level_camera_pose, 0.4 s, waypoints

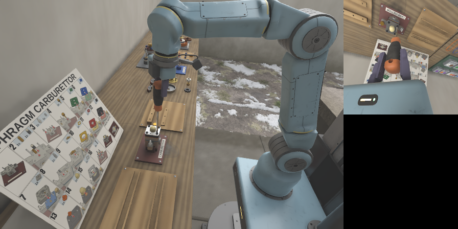R 0 304 510, -1 100 0, 46 1 -89, 31. Camera 579, 5 60 80, 100 -8 0
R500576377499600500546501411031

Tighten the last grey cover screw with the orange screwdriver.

R497577376499600500466499406022
